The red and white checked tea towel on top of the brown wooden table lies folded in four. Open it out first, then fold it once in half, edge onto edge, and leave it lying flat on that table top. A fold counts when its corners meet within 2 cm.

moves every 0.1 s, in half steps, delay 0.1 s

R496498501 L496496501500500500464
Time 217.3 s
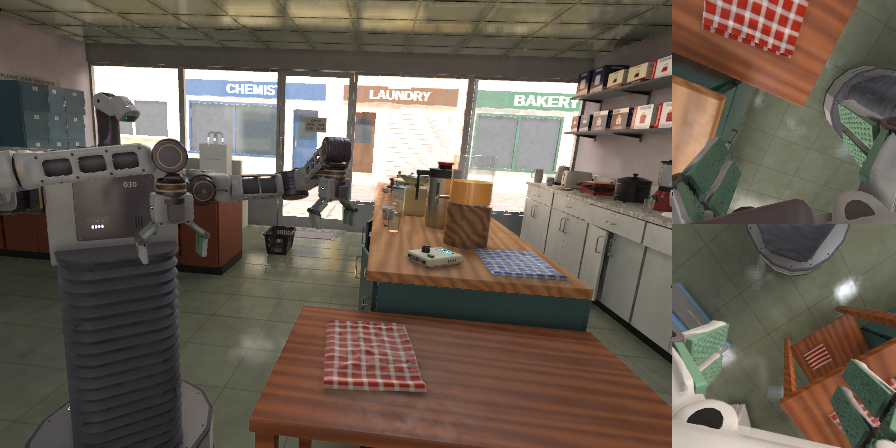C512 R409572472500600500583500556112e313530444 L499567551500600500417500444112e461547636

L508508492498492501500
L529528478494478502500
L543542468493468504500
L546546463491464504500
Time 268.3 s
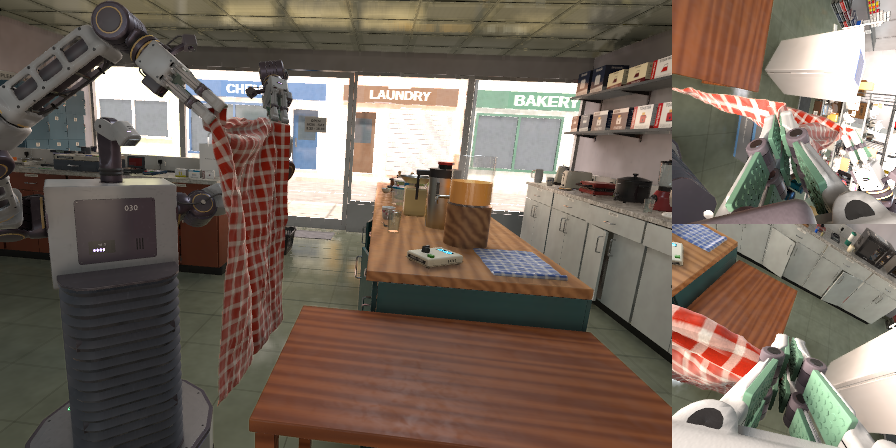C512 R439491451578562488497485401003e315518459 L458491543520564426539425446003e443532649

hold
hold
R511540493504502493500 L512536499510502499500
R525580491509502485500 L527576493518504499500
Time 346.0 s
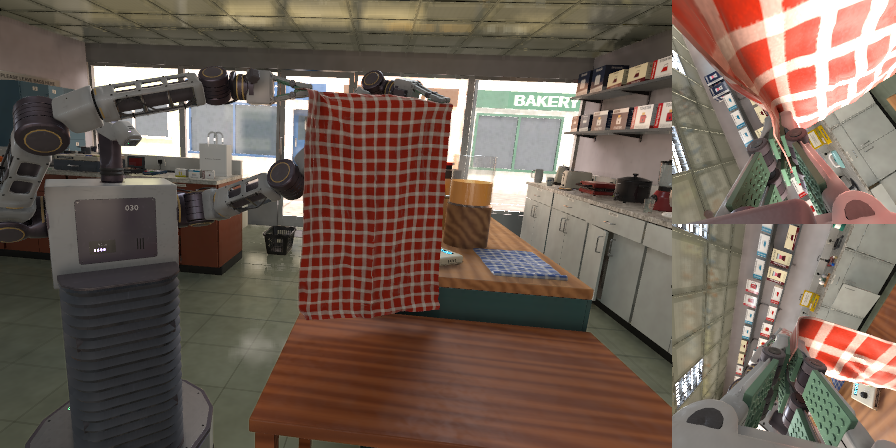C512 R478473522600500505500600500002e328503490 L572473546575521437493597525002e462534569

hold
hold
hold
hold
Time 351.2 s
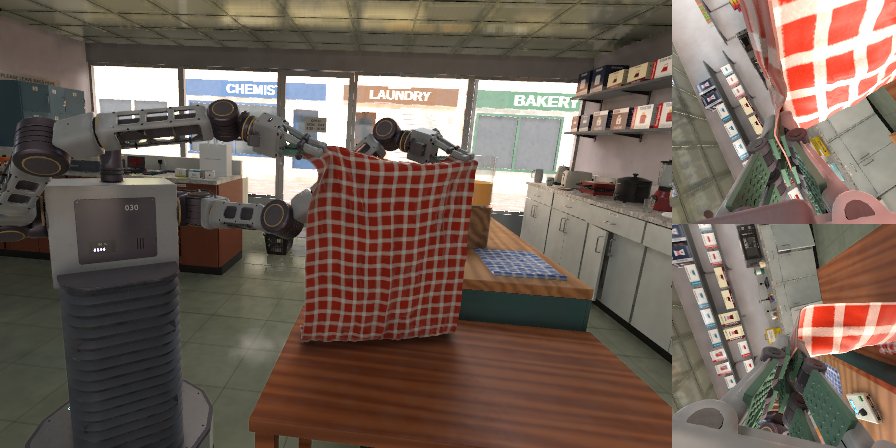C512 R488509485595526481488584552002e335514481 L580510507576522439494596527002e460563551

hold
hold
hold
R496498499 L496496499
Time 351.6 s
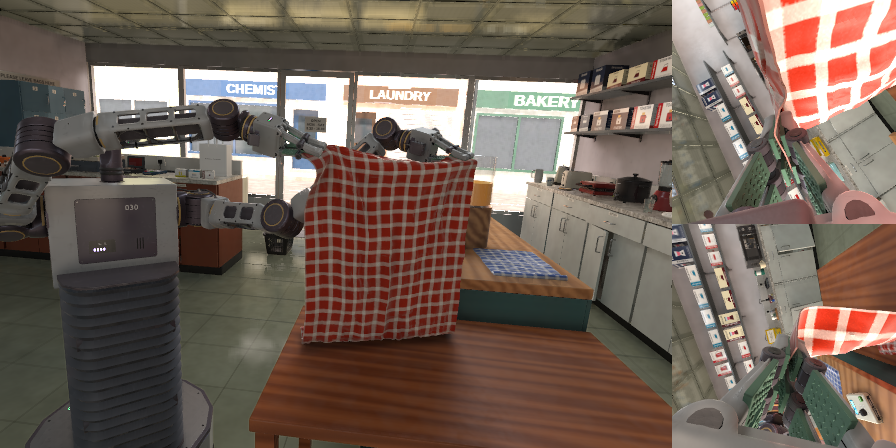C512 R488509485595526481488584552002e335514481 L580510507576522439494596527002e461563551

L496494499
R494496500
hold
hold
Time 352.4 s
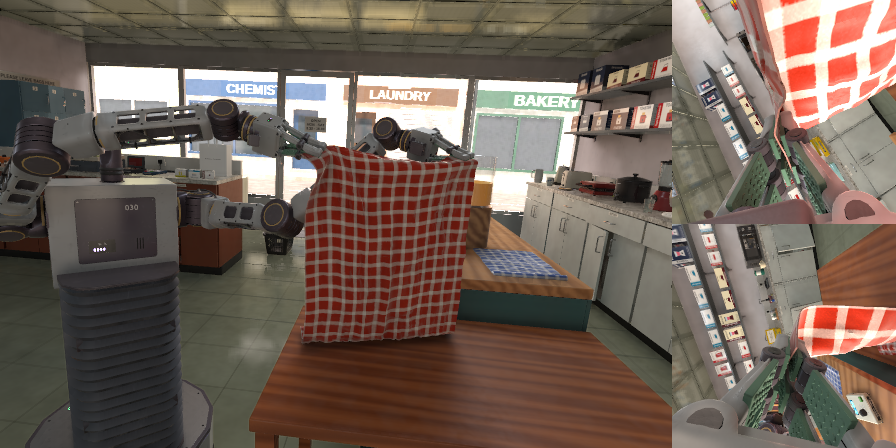C512 R488509485595526481488584552002e335514481 L580510507576522439494596527002e461562551

hold
hold
hold
hold
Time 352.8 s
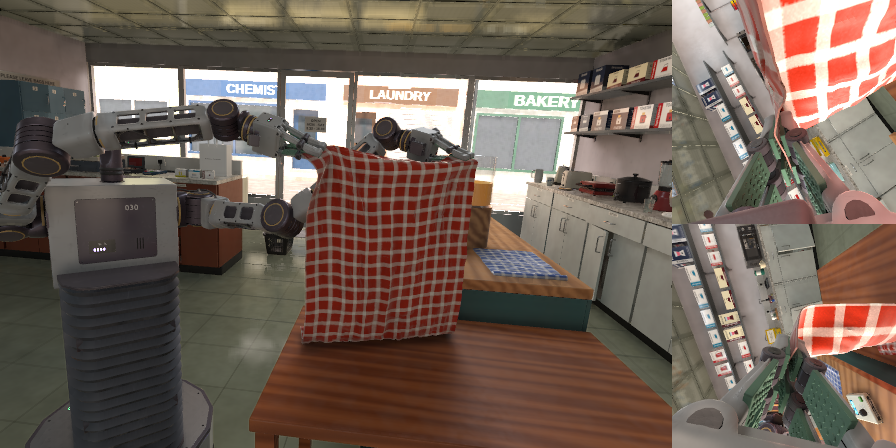C512 R488509485595526481488584552002e335514481 L580510507576522439494596527002e461562551

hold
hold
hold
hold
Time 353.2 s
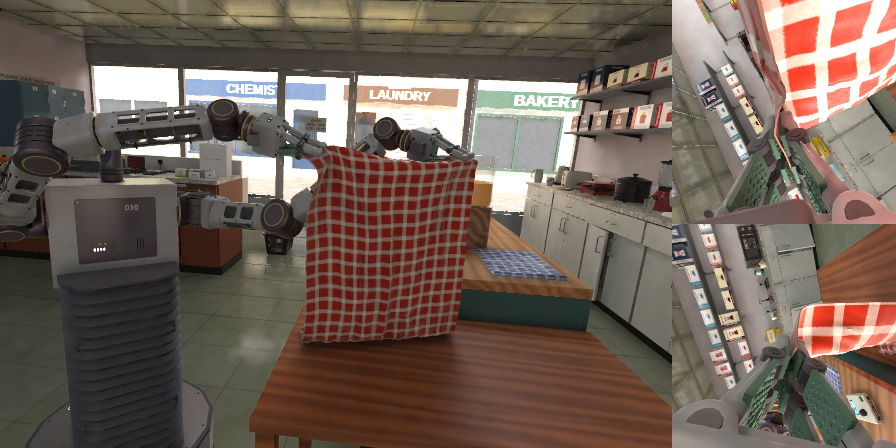C512 R488509485595526481488584552002e335514481 L580510507576522439494596527002e461562551

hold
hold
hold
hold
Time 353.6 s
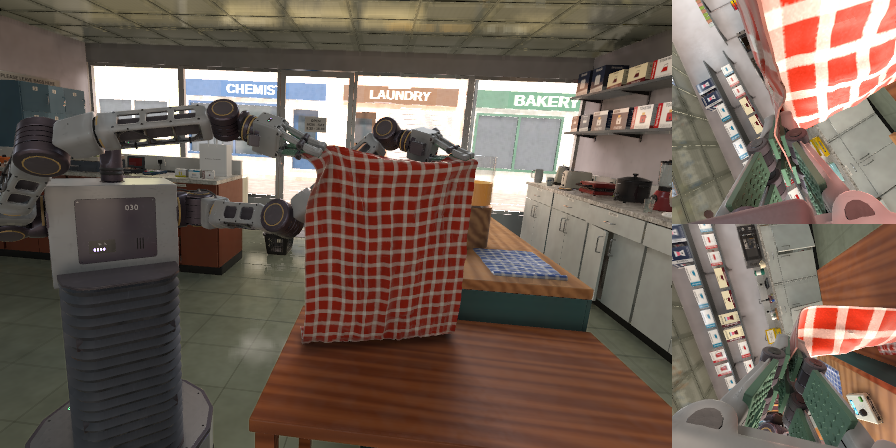C512 R488509485595526481488584552002e335514481 L580510507576522439494596527002e461562551

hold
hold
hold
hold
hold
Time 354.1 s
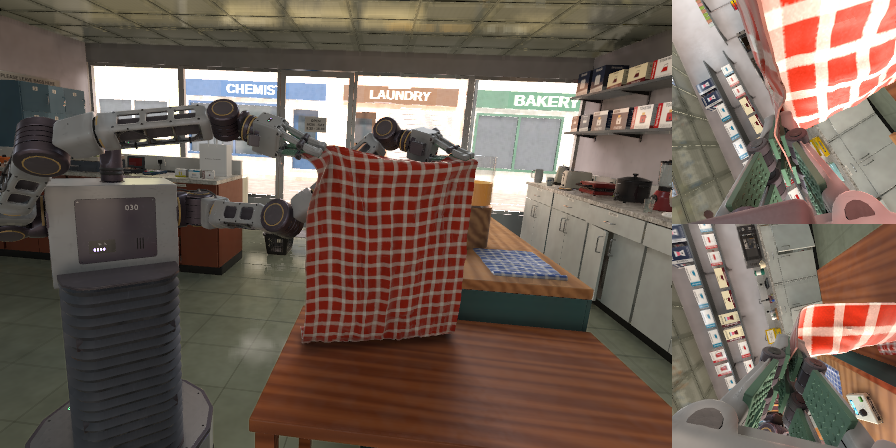C512 R488509485595526481488584552002e335514481 L580510507576522439494596527002e461562551

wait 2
R496500499 L496498499
R497510490501500502500 L497508488
R498522478499502504500 L498522478498498499500
R501528471 L501530471496496499500
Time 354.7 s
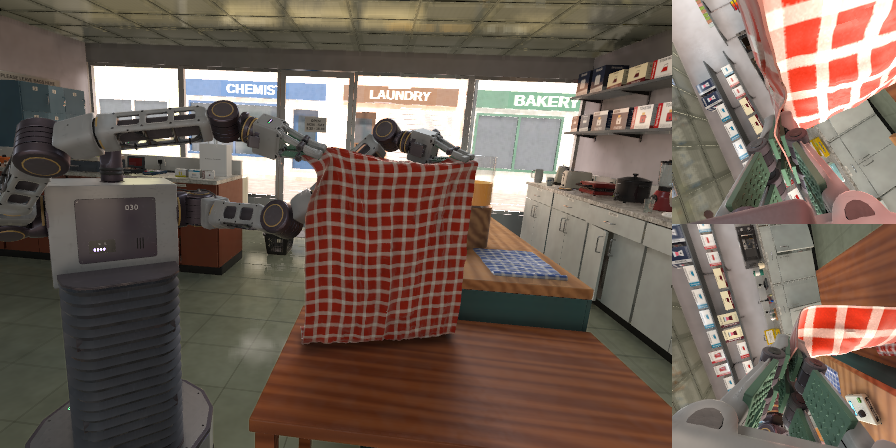C512 R488511483595527481487584552002e335515480 L580511505576522439494596527002e460563551

R500530467499502502500 L500532469495496497500
R501540458497502505500 L501540458495496497500
R503552450498504507500 L501550450493496498500
R504560443498504507500 L504558443493496498500e484534479
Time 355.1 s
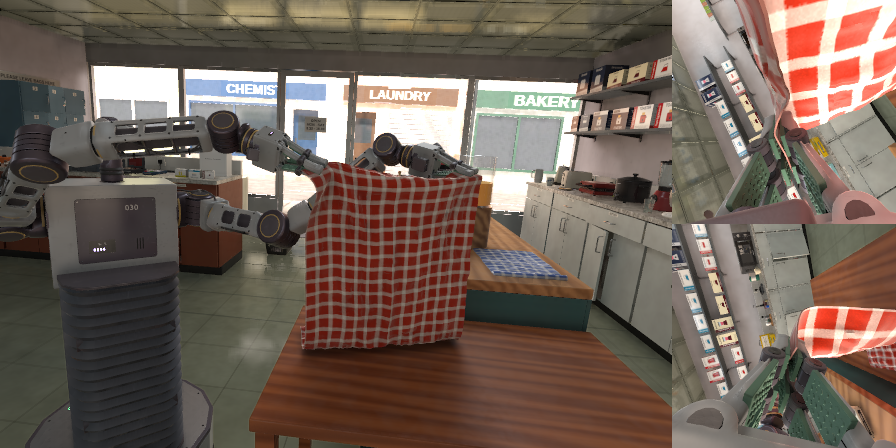C512 R489520475593530479485585551002e336518477 L581520497578519440494597523002e459570547

R504562443498504507500 L503562441493496496500e484534477
R503558441498504507500 L503560441493494496500e483532482
R504558443498504507500 L504558443493494496500e486526485
R504560443496504507500 L502558444493494498500e486520487
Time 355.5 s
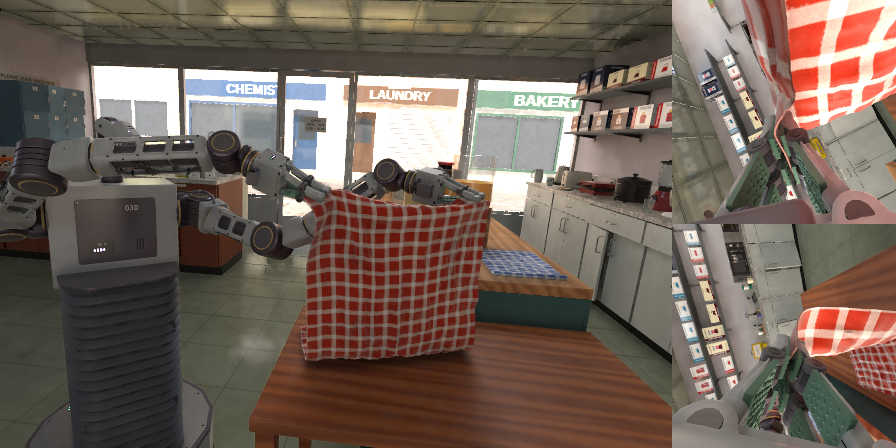C512 R491533462591534476482585550002e338525474 L583534485580514442495598518002e455578543

R504560443496504507500 L502562444493494498500e488514485
R504556443498504507500 L503560441493496498500
R504560445498504507500 L504560443493496498500
R503564450498504507500 L501562448495496495500
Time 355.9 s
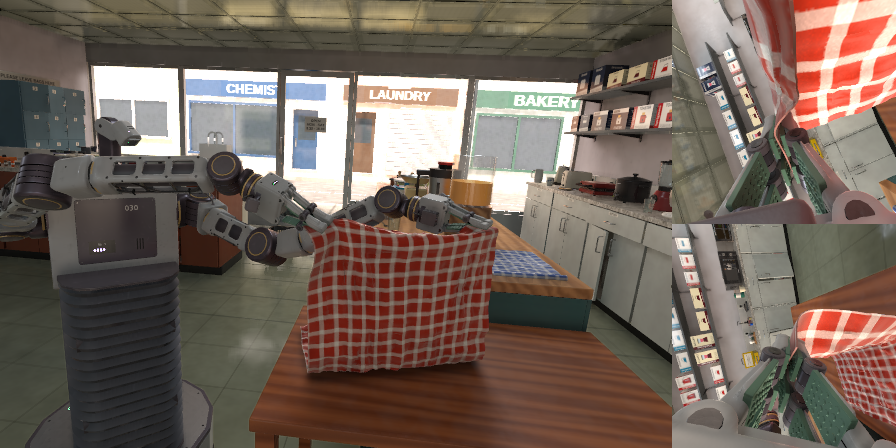C512 R493546450588538473478585549002e341532472 L585548472583510445496599513002e452582540

R500566459498504507500 L499566455497496497500
R495570487496502507500 L498570478500498500500
R491574519496500509500 L495572503506500500500
R489570544498498509500 L494568533516504504500
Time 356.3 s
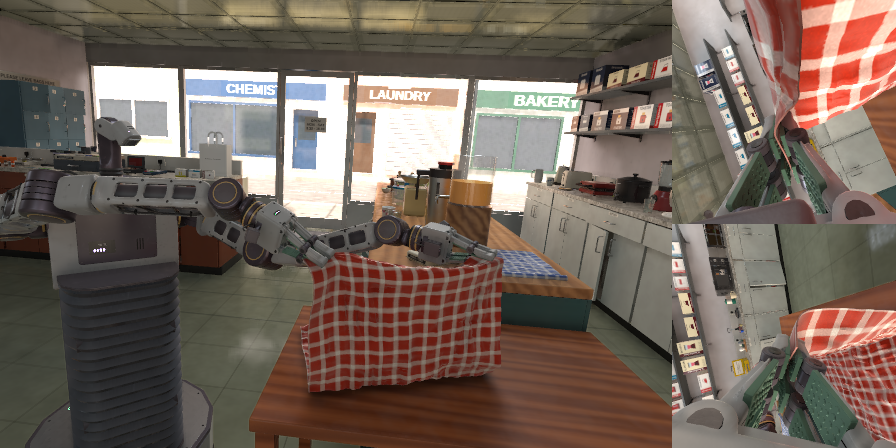C512 R494562444586542470474584547002e343540471 L585564464584509446497599512002e450585539

R489560559498498509500e506500507 L494558549522508507500e504538522
R488556565496498509500 L492550558525510510500
R487556568496496509500e510510508 L490552558527510509500
R489556567496496507500e509534496 L493552560529510509500
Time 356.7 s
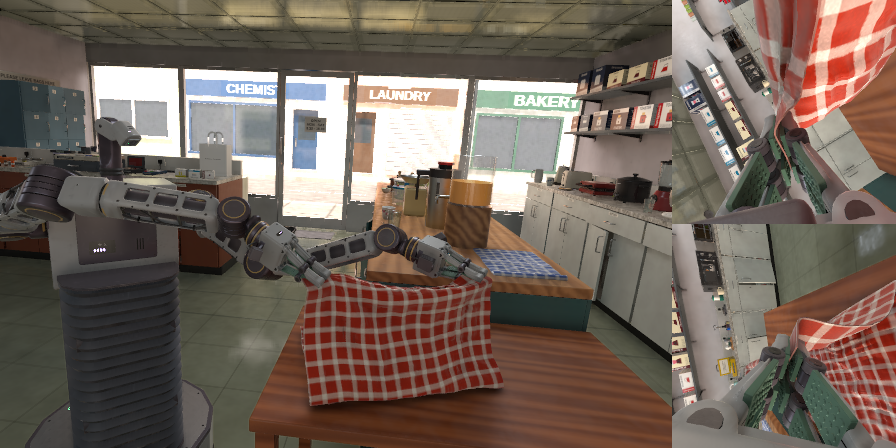C512 R493576456583547471468584544002e343539471 L584577474580522444493596528002e450595543

R488556565496498507500e512556489 L495552559530510511500
R489556567496498507500e514566490 L495550561530510511500
R491556567496496507500e513572495 L493550560528510511500
R491554567496496507500e517570502 L493550560527510509500
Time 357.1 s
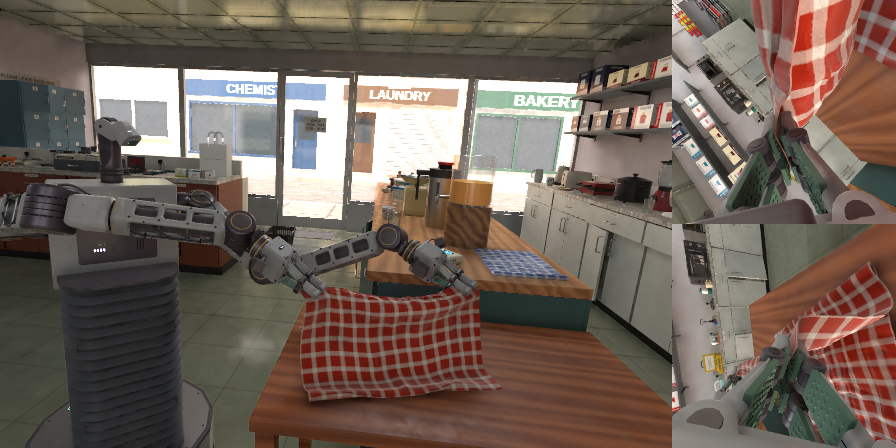C512 R491588470581551471463583541002e344547469 L584589487574540445489587548002e452601550

R491556567496496507500e514570507 L491552560528512511500
R490554565493494506500e513568509 L493550562528510513500
R489558567491490506500e511558512 L492550564529510515500
R490554565489488507500 L492550564527510516500
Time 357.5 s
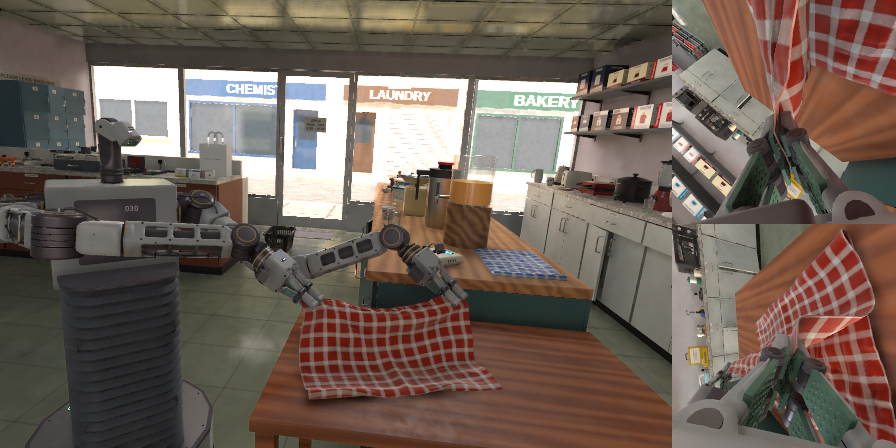C512 R489601484580553472457583536002e347561469 L583601500565556449487574566002e455604557

R490556565487486507500 L492552564527510518500
R491554567487486507500 L494552564527510518500
R488554563489488507500e514548521 L493548562525510516500
R489546554491488504500e511548520 L493540553521508515500
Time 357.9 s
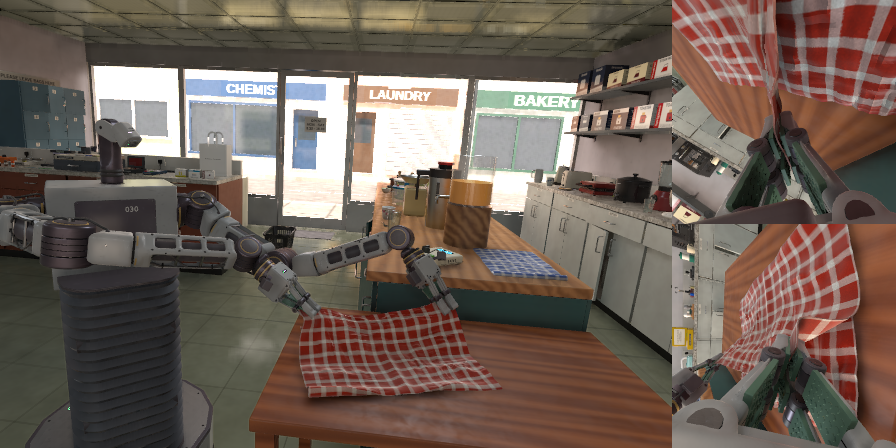C512 R488613498579555475450583524002e349567472 L582613514554573458484558580002e458603564

R493538543493490504500e511526520 L493532543518506512500
R494524533494492502500 L494520533515504509500
R492522525497496503500 L493522527512502507500
R495506514498498501500 L495502514505502503500
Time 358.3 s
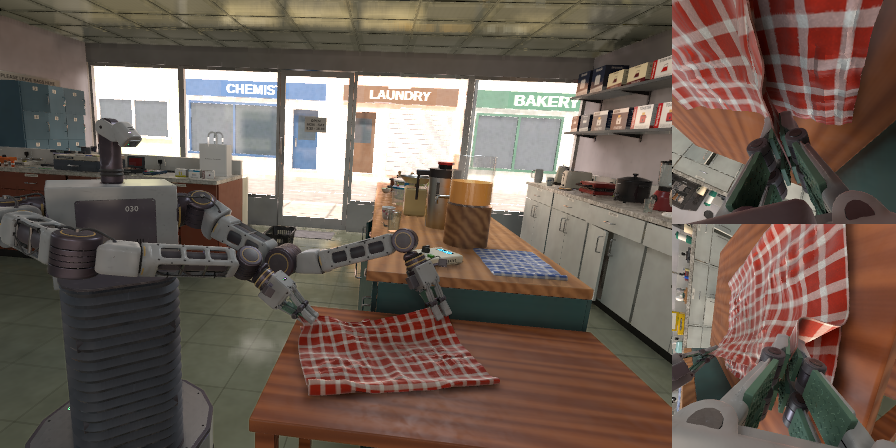C512 R487622506580556477447583516002e351573475 L581621522546582465483547587002e461601568

L495498505
hold
hold
hold
hold
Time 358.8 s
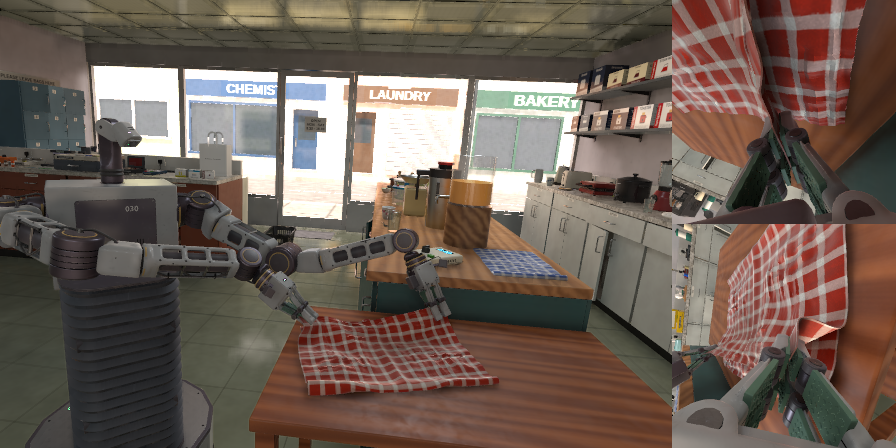C512 R487622507580556477446583516002e351574476 L581622523545583466484545588002e461600569

R498494501 L496494501
hold
L496494501
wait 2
R499502511 L497504513503500503500
R502508522 L500512523503502505500
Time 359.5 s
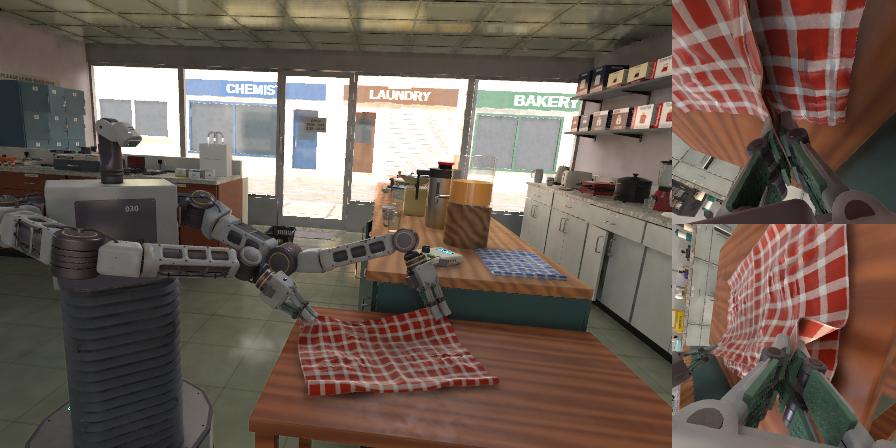C512 R487622507580556477446583516002e352574476 L581621523545583466484545588002e461600569

R503512528498498501500 L501516527503504505500
R503510528 L498514525503504503500
R502508524 L498512523505502503500
R502508522 L497510521505502503500
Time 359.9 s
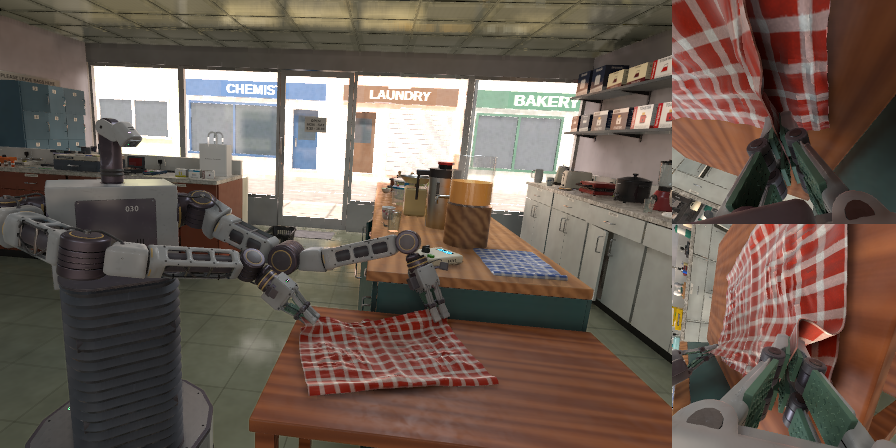C512 R488625512580556477446583515002e353575480 L582625528541585467484543589002e463599571

R501506518e503540520 L499508519503502503500
R499504513e498558517 L497506513501502504500
Re497540511 L498500507
L495498503
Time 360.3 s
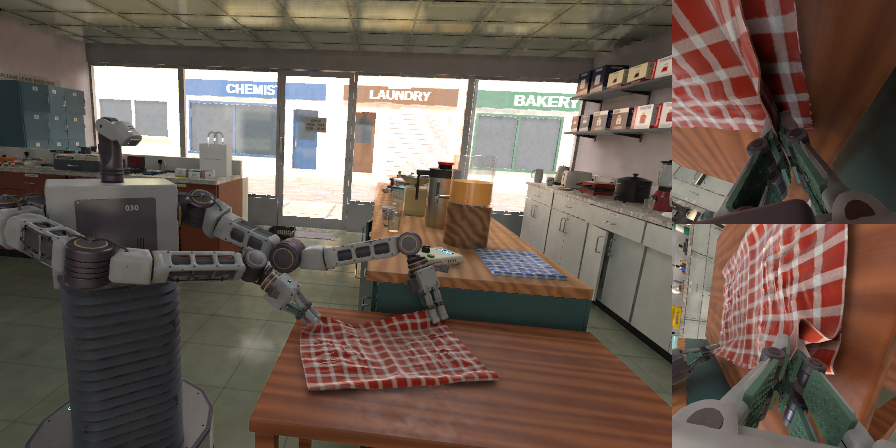C512 R489627516579556477446583515002e354582483 L582628532538587468484540590002e464597573

hold
hold
hold
hold
L496492501500500500522
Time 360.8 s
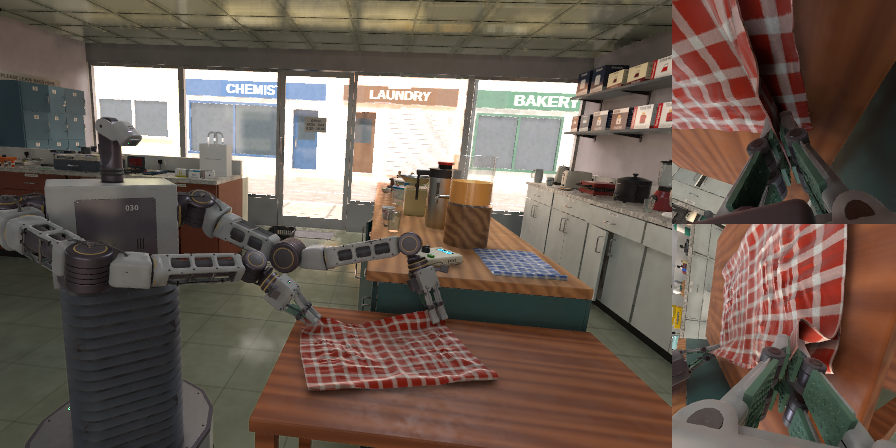C512 R489627516580556477446583515002e354584483 L582628532538587468484540590002e464597573

hold
L496490501
L495490503
L494488510
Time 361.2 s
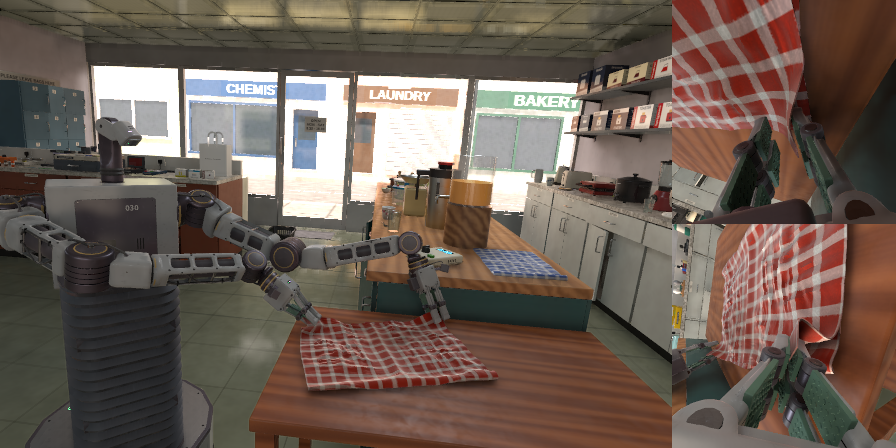C512 R489627516580556477446583515002e354584483 L582627532538587468484540590024e464597573

L494488516
L494484518
L492476519
L490464515
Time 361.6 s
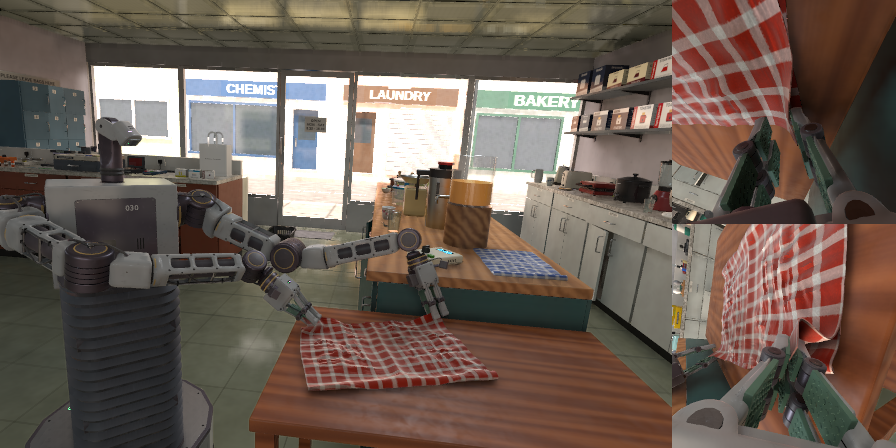C512 R489627516580556477446583515002e354584483 L582625535538587468484540590024e464598574

L486454510
L480444501
L474444494
L472454489
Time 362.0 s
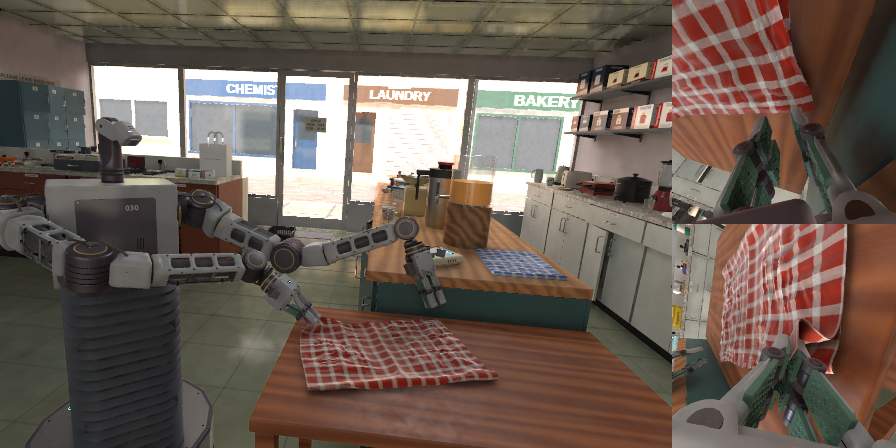C512 R489627516580556477446583515002e354584483 L579616536538587468484540590024e464598575

L477468490
L486482493
hold
L496496501
